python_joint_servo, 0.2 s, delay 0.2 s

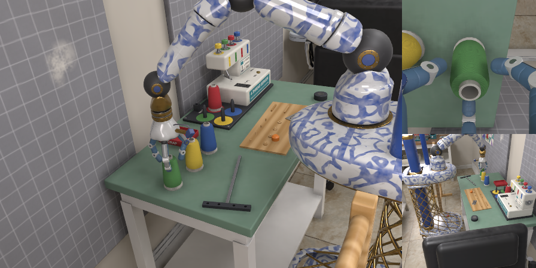R joints -14 56 15 84 -19 42 -24, 551 218 834, 0 0 -100, 49 87 0, 58, tips 0 -37 147, 32 18 146, -32 18 146. Torso joints 585. Base. Camera -82 960 1470, 49 -72 -50, -85 -51 -10
arm.servo_j([-0.242, 0.986, 0.266, 1.462, -0.327, 0.736, -0.422])
arm.gripper.move(0.058)
arm.move_thumb(0.000, -0.037, 0.147)
arm.move_index(0.032, 0.018, 0.146)
arm.move_middle(-0.032, 0.018, 0.146)
torso.move(0.585)
base.move(0.000, 0.000, 0.000)

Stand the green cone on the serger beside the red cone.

arm.servo_j([-0.247, 1.017, 0.257, 1.454, -0.334, 0.709, -0.419])
arm.gripper.move(0.059)
arm.move_index(0.032, 0.019, 0.147)
arm.move_middle(-0.032, 0.018, 0.147)
